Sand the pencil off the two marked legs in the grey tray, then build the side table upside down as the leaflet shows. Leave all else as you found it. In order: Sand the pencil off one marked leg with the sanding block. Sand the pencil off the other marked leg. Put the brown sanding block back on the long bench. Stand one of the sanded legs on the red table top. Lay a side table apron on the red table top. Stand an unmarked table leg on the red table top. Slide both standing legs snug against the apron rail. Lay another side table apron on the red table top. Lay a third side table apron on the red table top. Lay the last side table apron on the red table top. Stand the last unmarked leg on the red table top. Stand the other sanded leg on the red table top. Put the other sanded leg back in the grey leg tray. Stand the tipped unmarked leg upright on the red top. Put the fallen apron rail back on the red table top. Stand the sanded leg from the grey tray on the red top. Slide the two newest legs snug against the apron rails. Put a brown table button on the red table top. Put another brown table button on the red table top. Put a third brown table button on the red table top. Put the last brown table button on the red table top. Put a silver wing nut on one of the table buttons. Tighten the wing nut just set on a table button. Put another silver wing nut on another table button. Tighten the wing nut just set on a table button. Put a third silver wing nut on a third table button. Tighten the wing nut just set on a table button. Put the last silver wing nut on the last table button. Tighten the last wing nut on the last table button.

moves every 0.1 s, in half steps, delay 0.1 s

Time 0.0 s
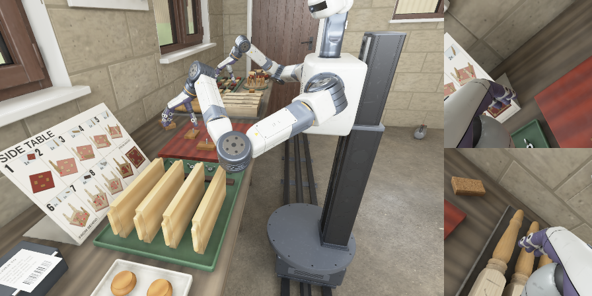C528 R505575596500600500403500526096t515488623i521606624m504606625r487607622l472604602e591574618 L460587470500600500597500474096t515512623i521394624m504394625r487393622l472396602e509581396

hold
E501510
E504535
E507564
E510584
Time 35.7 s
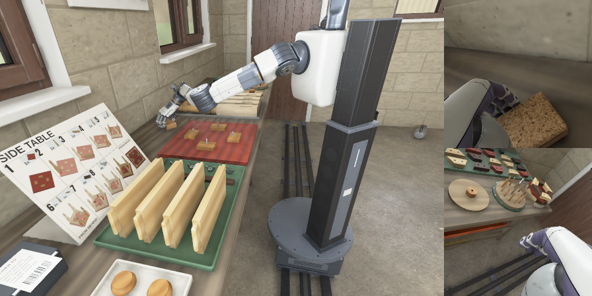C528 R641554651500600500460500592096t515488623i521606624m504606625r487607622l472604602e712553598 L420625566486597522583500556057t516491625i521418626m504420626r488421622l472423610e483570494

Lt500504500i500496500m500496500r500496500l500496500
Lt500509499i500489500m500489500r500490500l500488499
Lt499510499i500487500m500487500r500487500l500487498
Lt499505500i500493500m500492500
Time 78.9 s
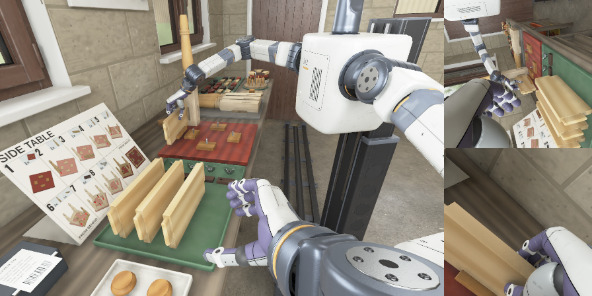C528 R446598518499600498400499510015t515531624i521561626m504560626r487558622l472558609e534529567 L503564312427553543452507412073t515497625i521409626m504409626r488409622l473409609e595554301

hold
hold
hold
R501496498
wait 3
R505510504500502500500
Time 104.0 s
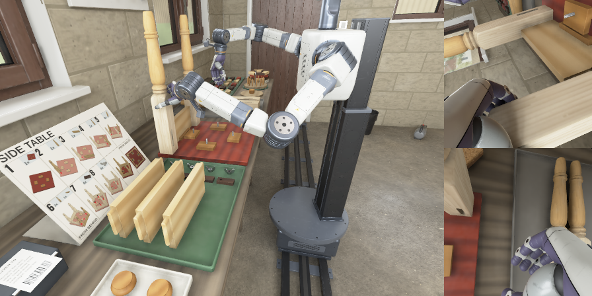C528 R501571578534584458439554559033t515523624i521571626m504571625r487571622l472573609e560515643 L442570481412543521475497403054t515489624i521420625m504420625r488420621l473422609e546575418

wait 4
L502498500500500500500
hold
hold
hold
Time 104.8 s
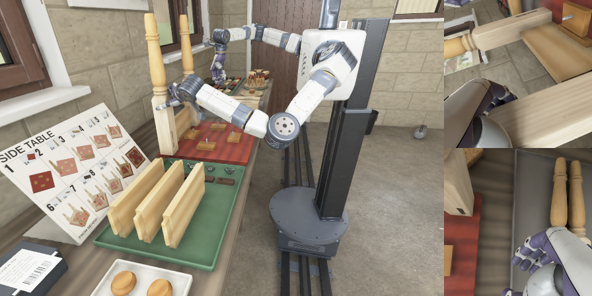C528 R501571578534584458439554559033t515523624i521571626m504571625r487571622l472573609e560515643 L442571481412543522475498403054t514489624i521420625m504420625r488420621l473422609e546576419

L500500500t498477497i500511499m501507499r500503500l500501500
Lt500496500i500502500m500501500r500501500l500501500
Lt500502500i500498500m500498500r500498500l500498500
Lt500503500i500496500m500496500r500496500l500496500
Lt500507499i500492500m500492500r500491500l500490500
Lt500509499i500490500m500491500r500491500l501490500
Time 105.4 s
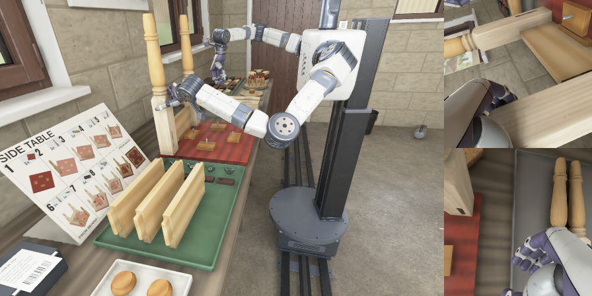C528 R501571578534584458439554559033t515523624i521571626m504571625r487571622l472573609e560515643 L442571481412543522475498403061t515492624i521417625m504417625r488417621l473420609e546576419

Lt500506500i500494500m500494500
Lt500501501
Ll499497499
Lt500497500
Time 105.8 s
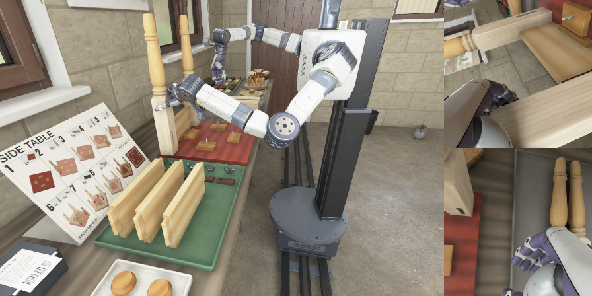C528 R501571578534584458439554559033t515523624i521571626m504571625r487571622l472573609e560515643 L442571481412543522475498403074t515499624i521409626m504410626r488409621l474410609e546576419

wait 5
L500500498
L498502498
hold
hold
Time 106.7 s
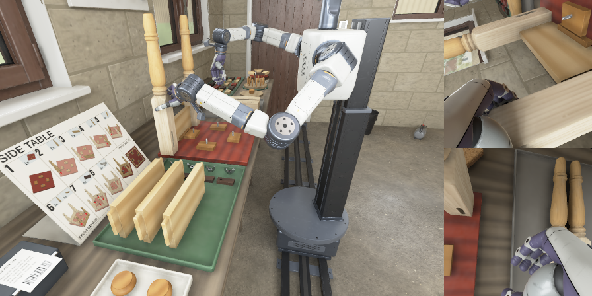C528 R501570578534584458439554559033t515523624i521571626m504571625r487571622l472573609e560515643 L442572480412543522475498403072t515496624i521409626m504410626r488409621l473409609e546576418

hold
L523490496
L548478490t500494500i500504500m500505500r500505500l500504501
L576466480502502498500
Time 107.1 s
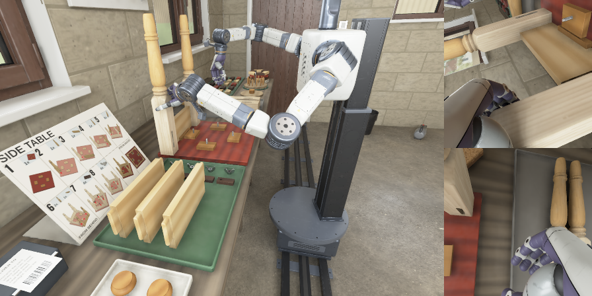C528 R501571578534584458439554559033t515523624i521571626m504571625r487571622l472573609e560515643 L444571480412543522475498403072t515496624i521410626m504410626r488409621l473409609e547576418

L588464470505504495500i500504500m500505500r500505500l500503500
L584488447508508487500t500497500i500501500m500501500
L565520427511510482500t501490500i500505500m500503500
L540554417512510478500t500497500i500501500m500501500
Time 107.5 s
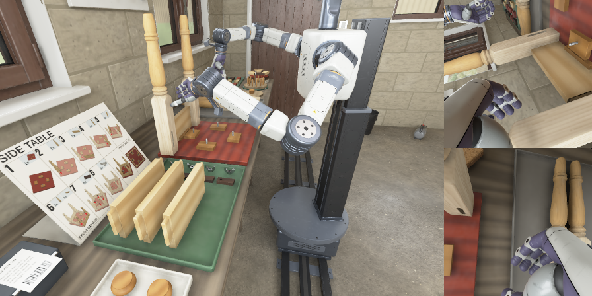C528 R501570578533584458439554559033t515523624i521571626m504571625r487571622l472573609e560515643 L460566473415546526472502404061t515490624i521414626m504415626r488415621l473417611e557575407

L519568422510508477500t500502500i500501500
L504566440506504479500
L496552463501500482500
L495530483
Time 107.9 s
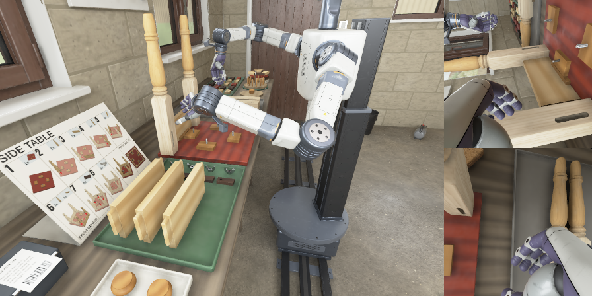C528 R501570578534584458439554559033t515523624i521571626m504571625r487571622l472573609e560515643 L464578460424556532469512406059t515490624i521415626m504416626r488415621l473417611e565576403

L497514495499500496500
hold
L500500500
hold
B501504498
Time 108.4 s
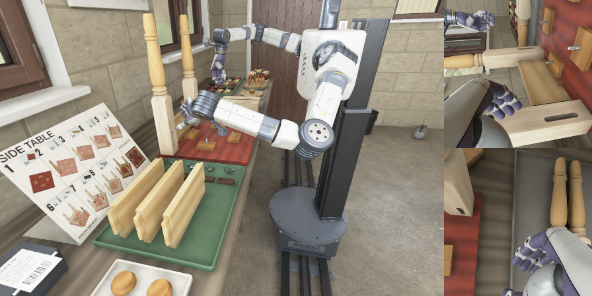C528 R501570578534584458439554559033t515523624i521571626m504571625r487571622l472573609e560515643 L464581458426559532469512406060t515490624i521415626m504416626r488415621l473417611e565576403

B503514492
B505529484
B506543477
B507553472
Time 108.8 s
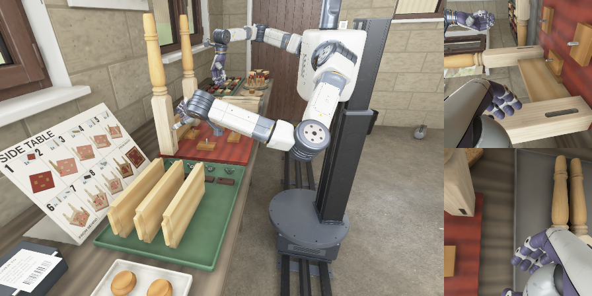C528 R501571575532584456441554560033t515523624i521571626m504571625r487571622l472573609e561515639 L460581457427559534467512407060t515490624i521415626m504416626r488415621l473417611e561576399

B508558470
B507559469
B504553471
B502542477
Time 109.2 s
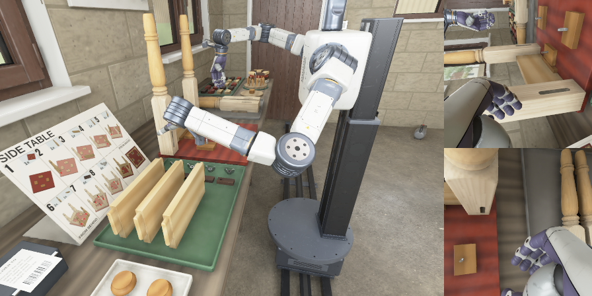C528 R500571561528584454447554565033t515523624i521571626m504571625r487571622l472573609e566515621 L449581446430559540459512410060t515490624i521415626m504416626r488415621l473417611e545576382

B501529484
B500513492
hold
hold
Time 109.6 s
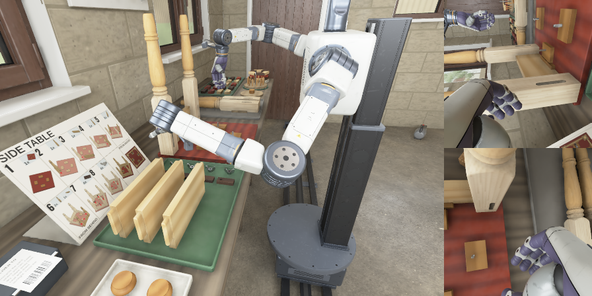C528 R501570555526584453450553568033t515523624i521571626m504571625r487571622l472573609e569515610 L445581443432559543455513412060t515490624i521415626m504416626r488415621l473417611e536576372

hold
hold
hold
hold
